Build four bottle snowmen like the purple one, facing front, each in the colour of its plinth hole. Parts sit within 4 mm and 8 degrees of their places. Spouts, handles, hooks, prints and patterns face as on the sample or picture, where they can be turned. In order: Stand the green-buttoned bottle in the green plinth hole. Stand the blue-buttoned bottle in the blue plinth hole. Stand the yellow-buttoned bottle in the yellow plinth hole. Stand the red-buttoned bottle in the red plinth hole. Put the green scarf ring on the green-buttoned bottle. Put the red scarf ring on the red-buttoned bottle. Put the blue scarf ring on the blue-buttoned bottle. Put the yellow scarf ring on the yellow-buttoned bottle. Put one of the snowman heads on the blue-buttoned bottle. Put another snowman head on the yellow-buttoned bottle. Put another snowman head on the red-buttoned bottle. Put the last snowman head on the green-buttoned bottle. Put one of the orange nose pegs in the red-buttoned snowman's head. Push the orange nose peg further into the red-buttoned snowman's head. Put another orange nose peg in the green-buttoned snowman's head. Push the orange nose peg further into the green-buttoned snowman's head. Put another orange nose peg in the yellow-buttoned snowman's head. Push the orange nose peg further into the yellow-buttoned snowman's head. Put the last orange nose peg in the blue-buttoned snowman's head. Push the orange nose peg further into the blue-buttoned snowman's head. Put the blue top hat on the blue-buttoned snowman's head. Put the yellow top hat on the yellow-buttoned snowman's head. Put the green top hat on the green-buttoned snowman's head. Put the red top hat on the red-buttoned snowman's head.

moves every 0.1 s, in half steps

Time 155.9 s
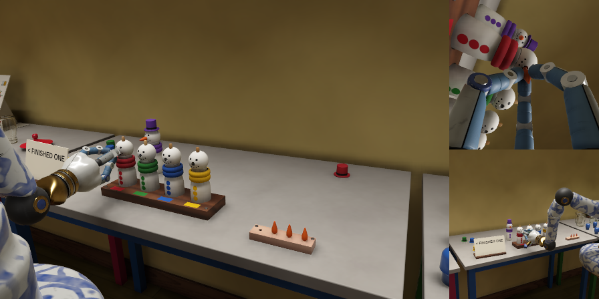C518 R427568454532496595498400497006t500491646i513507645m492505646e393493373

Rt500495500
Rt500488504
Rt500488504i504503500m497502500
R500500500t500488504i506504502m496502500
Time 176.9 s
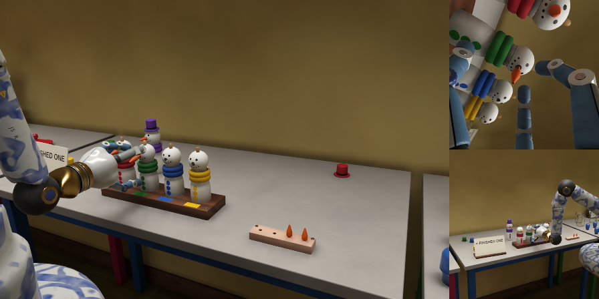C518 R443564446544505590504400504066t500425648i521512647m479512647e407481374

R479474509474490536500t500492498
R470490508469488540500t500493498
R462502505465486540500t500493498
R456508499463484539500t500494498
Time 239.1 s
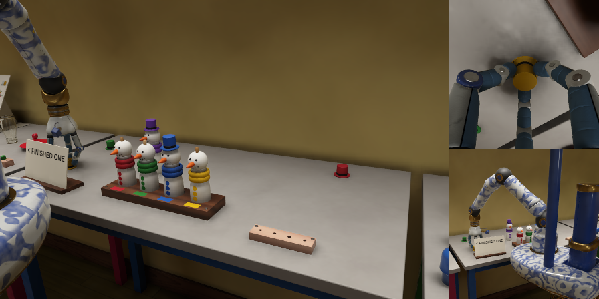C518 R369590513500600500403500525027t500480647i519511647m480512647e371471455

R500480500t500510495i489493494m513492493
R500478500t500513494i486492492m516491492
R500484500m515491493
R500494500
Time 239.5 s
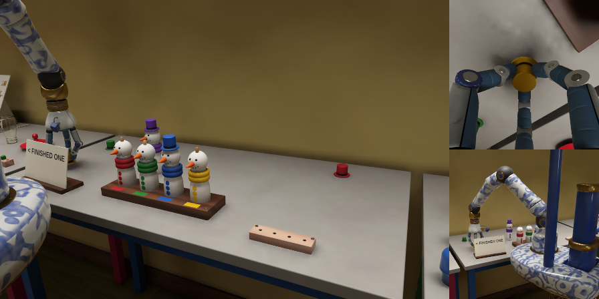C518 R369586513500600500403500525024t500481646i517510646m482511646e371469453

hold
hold
R506474496
R517446489e504468470
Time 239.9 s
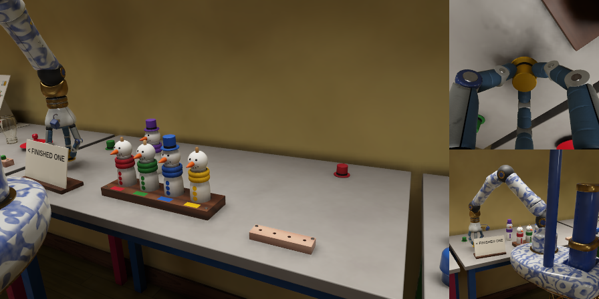C518 R370582513500600500403500525024t500481646i517510646m482511646e371467452

R540430475500504500500
R562428462500510500500t500512495i486493493m515489493
R579432451500512500500t500514494i484492492m516488492
R586440444498514500500t500516493i482490490m519487490
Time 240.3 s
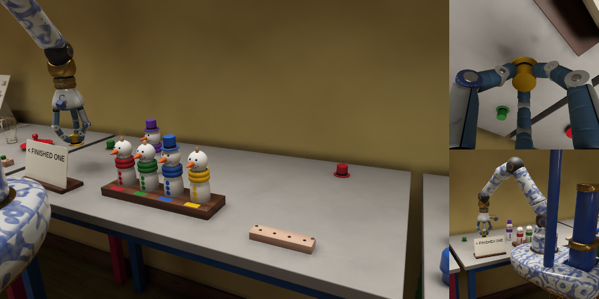C518 R384567504500600501405500531024t500481646i517510646m481511646e377456441

R590448442498518500500t500516492i481490489m520487488
R592454440498520500500
R594458438498520500500
R596460439498522500500
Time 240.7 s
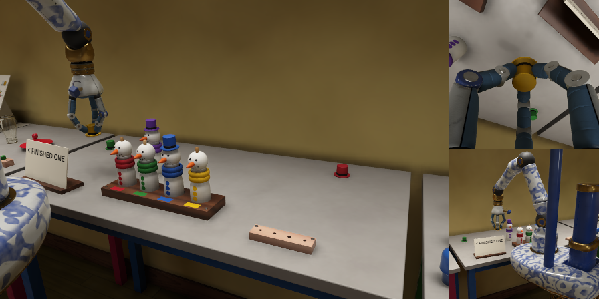C518 R404557491499600500411499545024t500481646i516510646m481511646e384449428

R596464437498524500500
R596466437498524498500
R596466437496524498500
R596468437496524498500
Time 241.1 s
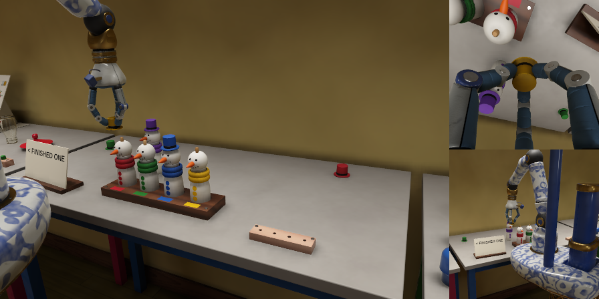C518 R425549477499600499420500561024t500482646i516510646m481511646e389445418

R596470437498524498500
R596472437498524500500
R596474437498524500500i482489490
R598476437498522498500
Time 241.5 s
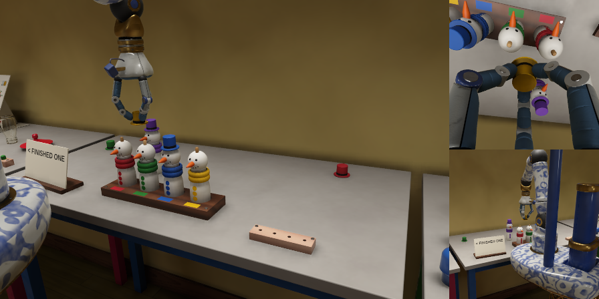C518 R447543463499600499433500574024t500481646i517510646m481511646e393445414

R598480435498520498500
R598484435498520498500
R598490435500518498500e531512520
R596500435500516498500e540518525
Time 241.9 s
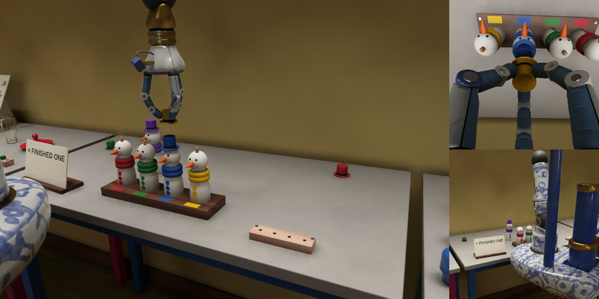C518 R468541448499600499444500583024t500481646i517510646m481511646e400446416

R584516442498512498500t500514494i485491492m517488491
R571532451498508498500t500515493i483490490m519487489
R544540471500504498500t500516493i482489490m520486489
R519538489500502498500t500516492
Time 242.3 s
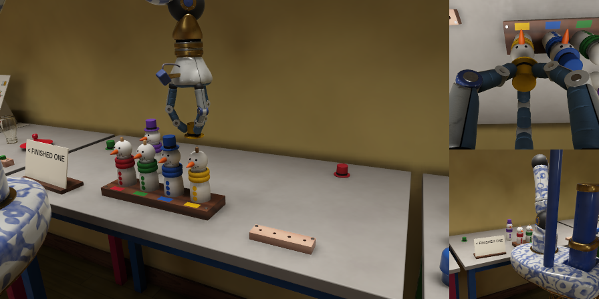C518 R481548439499600498449501586024t500481646i517510646m481510646e409451421

R504524496
Rt500514494i485491492m517488491
Rt500512495i488493494m514490493
hold
R500500502
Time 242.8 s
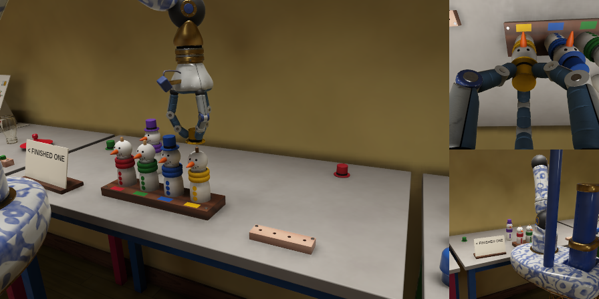C518 R481550439500600498449501586024t500481647i517510646m481510647e411452422

R500504502502500498500
R502506502
R502508502502500498500
R500510502500500498500
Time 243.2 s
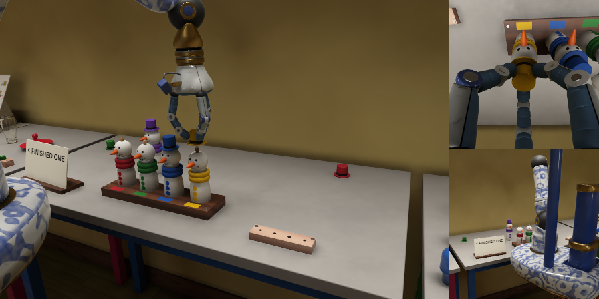C518 R482551439501600499449501586024t500481647i517510646m481510647e411452422

R500512500
R500512500
R500512500
R500512500
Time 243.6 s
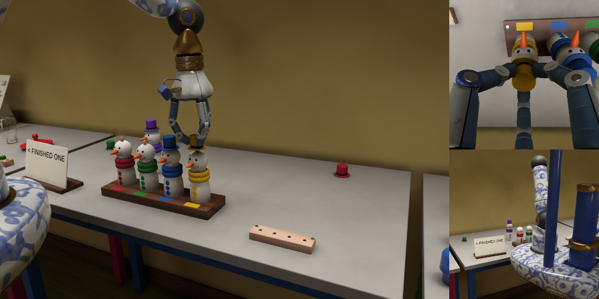C518 R482554440501600499449502586024t500481647i517510646m481510647e411453423

R502510502
R502506504
R502504502
R500504500
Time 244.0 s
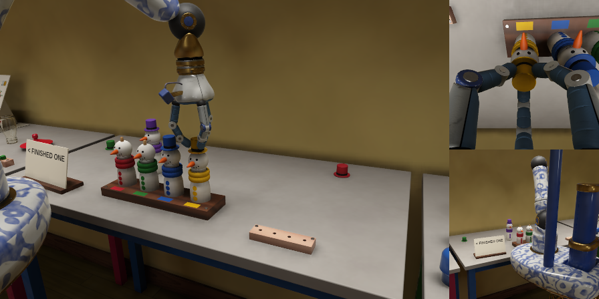C518 R482555440501600499449502586024t500481647i517510646m481510647e412453423

R500502500
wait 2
Rt500506497i494496497m507494496
Rt500501500i499500500m501500500
Rt500499500i501500500m499500500
Rt500499500i501501500m499501500
Rt500498500i502501500m499501500
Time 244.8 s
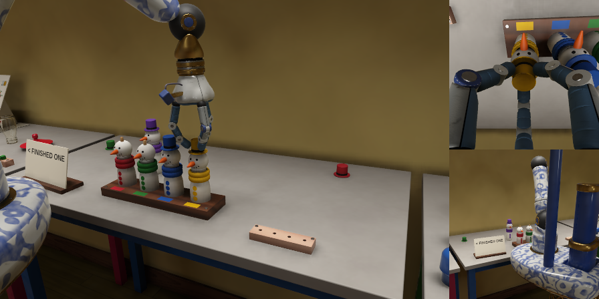C518 R482556440501600499449502586028t500479647i519511646m479512647e412453423

R498496502t500497500i502501500m498501500
R495478508t500491500i507504500m493504500
R485460517m494503499
R465458542502496500500
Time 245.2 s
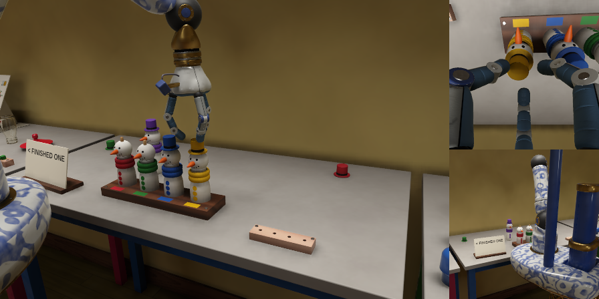C518 R480550443502600499449502586043t500470647i524514646m474515647e410452422

R445468570502492500500m499501500
R436480585502488500500i502501500
R432490589502486502500
R430496589502484502500
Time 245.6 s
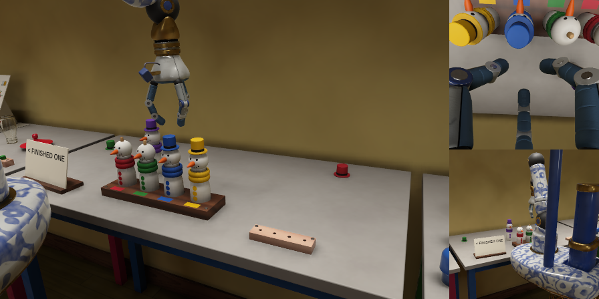C518 R465546462501600501441500581045t500470647i526515646m473515647e402449422

R430500589504480500500
R430502587504478500500
R430502587504476502500
R430504589504476502500
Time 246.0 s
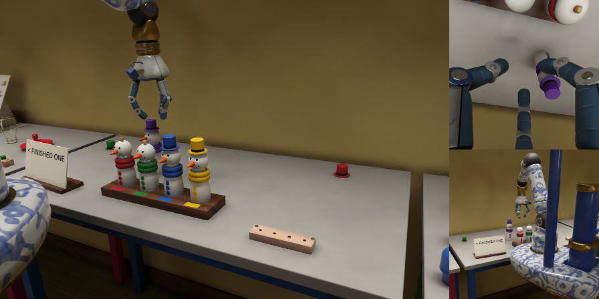C518 R450547481501600503428499569046t500470647i527515646m473515647e397450426

R430506589506474500500
R432508587506474500500e478512532
R432508587506472500500
R430510589506472498500
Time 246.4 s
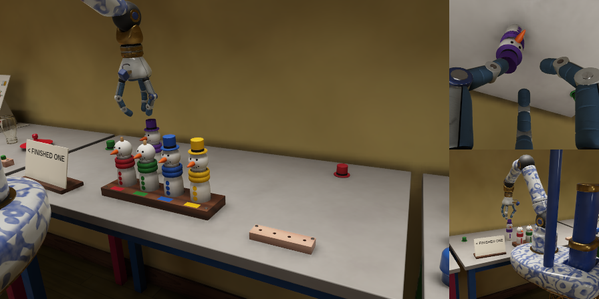C518 R434548501501600507415497553046t500470647i527515646m473515647e393453433

R430510587506472498500
R432512587506472500500
R432514587506472500500
R432516587506474498500
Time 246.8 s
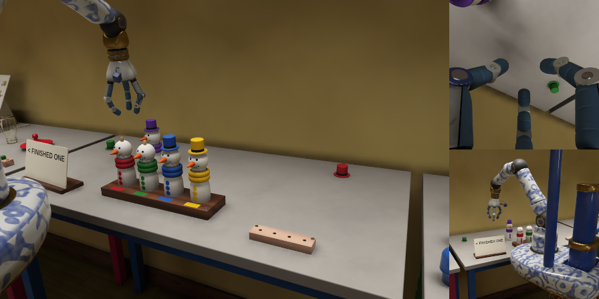C518 R419551520501599510406497534046t500470647i527515646m473515647e390458443

R432518587506474498500
R432522585506474498500
R434526585506476498500
R434532585506478498500
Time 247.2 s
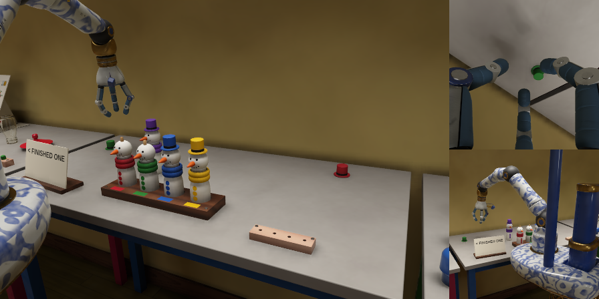C518 R404556539500599513401498515046t500470647i527515646m473515647e387468454

R435538583506480498500
R437548580504482498500
R443558574504484498500
R454566559504488498500
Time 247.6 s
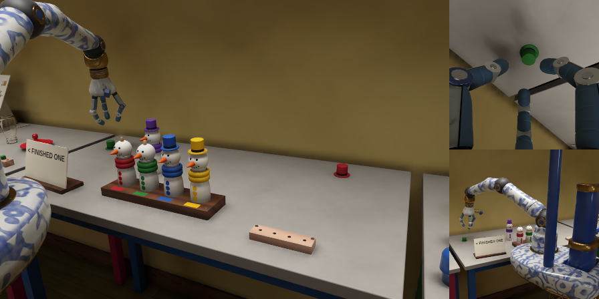C518 R391568556500599515400500502046t500470647i527515646m473515647e383486466

R469568542504492498500
R484558525504494500500
R493544513
R498522504
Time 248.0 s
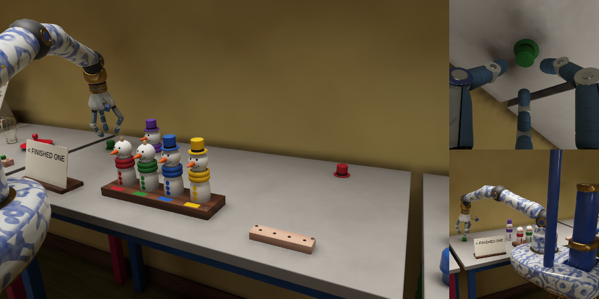C518 R387579561500599516400500499046t500470647i527515646m473515647e382498472

hold
R502500498
hold
hold
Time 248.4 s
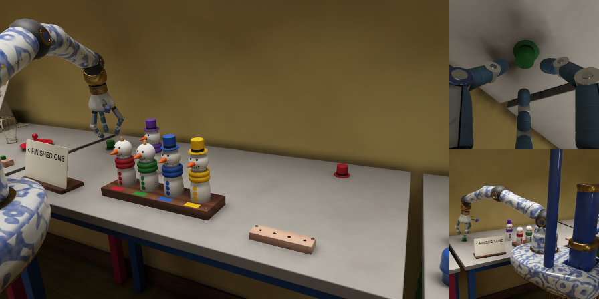C518 R387580561500599517400500499046t500470647i527515646m473515647e382498472

R502514502
R504532502500500498500
R504538500
R502536500
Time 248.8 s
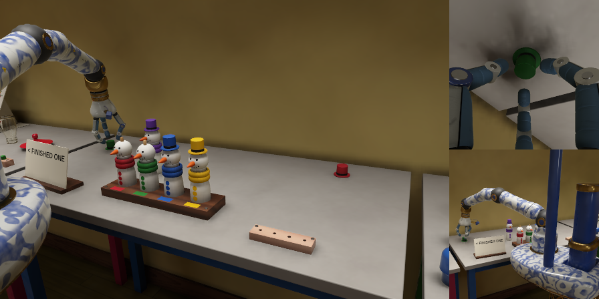C518 R388586561501599517400501499046t500470647i527515646m473515647e382500473

R500530500
R500524500
R500512500
hold
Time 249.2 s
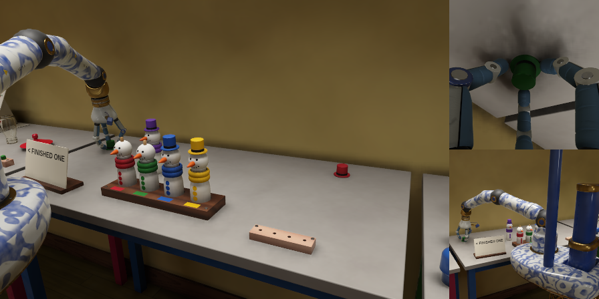C518 R388590561501599517400501499046t500470647i527515646m473515647e382503473

hold
Rt500504500i498499500m503498500
R502500500t500506500i496498500m505497500
Rt500506500
Rt500506500i496498501m505497500
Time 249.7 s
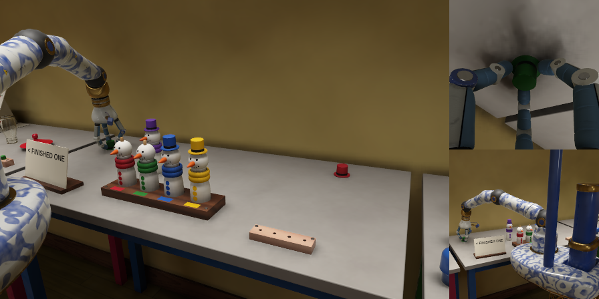C518 R388590561501599517400501499036t500476647i523514646m478513647e382503473

Rt500506500i496498500m505497500
Rt500506500i496497500m505497500
Rt500506500i495497500m505497500
Rt500501500i495497500m501500500
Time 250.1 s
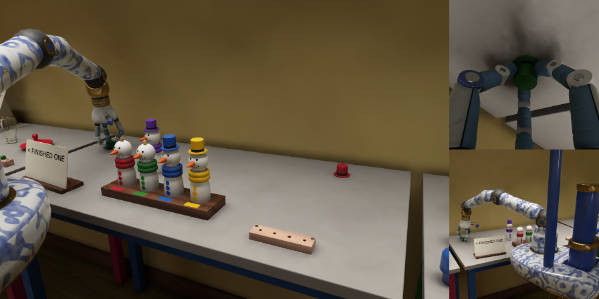C518 R388590561501599517400501499027t500481648i520512647m481511648e382503473

R500494500t500507497i493496497m509495496
R500486500t500512493i486492492m516491491e494494498
R500480500t500513494i486491492m516490491e494492498
R498478498e498490500
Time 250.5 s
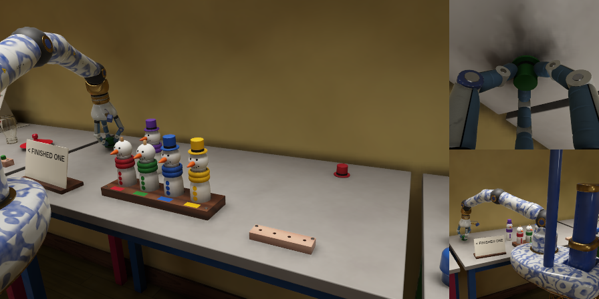C518 R388587561501599517400501499024t500482646i519511647m482510647e381502473

R500484498e500492500
hold
Ri486492493
hold
R500496498
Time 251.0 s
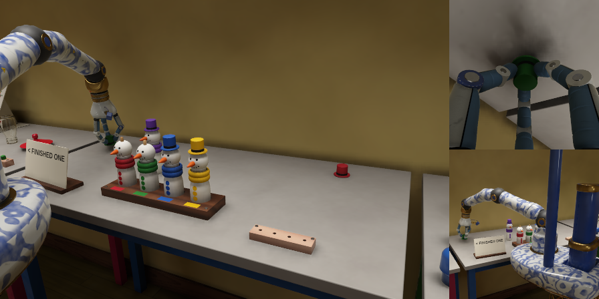C518 R388586561501599517400501499024t500482647i519511647m482510646e381501473

R505478492
R513456479498502502500
R527442454498506502500
R541440431498512500500t500512494i485491492
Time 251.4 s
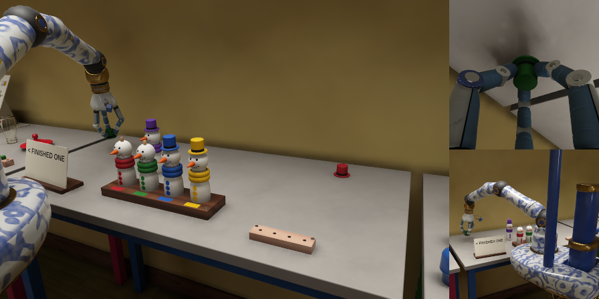C518 R392576554501599516400500502024t500482647i519511647m482510646e382490469

R550442416498516500500
R552450410498520502500t500514493i483490490m517489490
R554454408496524502500t500515493i481489489m519488489
R554456406494526500500t500516492m520488488e502432442
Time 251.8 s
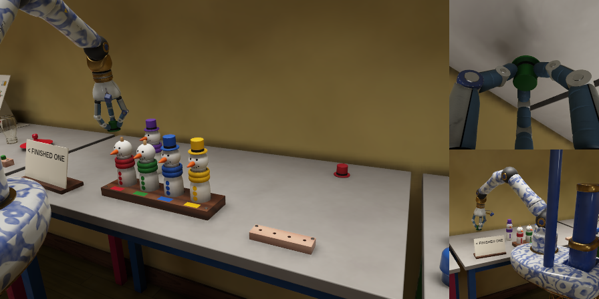C518 R403565534502599515402499518024t500482646i518511646m482510646e385470455

R556460406496528500500i481488489e500440442
R556462406496530502500
R558464406496530502500
R556466406496532500500
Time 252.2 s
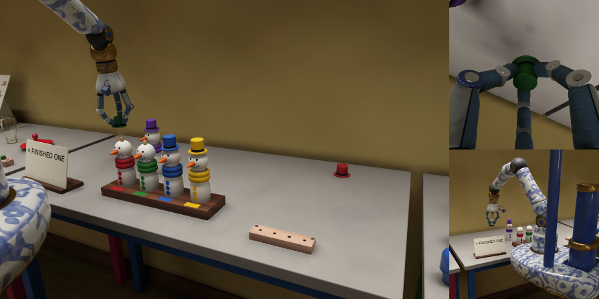C518 R415557514504599513408498539024t500482646i518511646m483510646e386457441

R556466406496532500500
R556466406496532500500
R556468406496532500500
R556472404496530500500
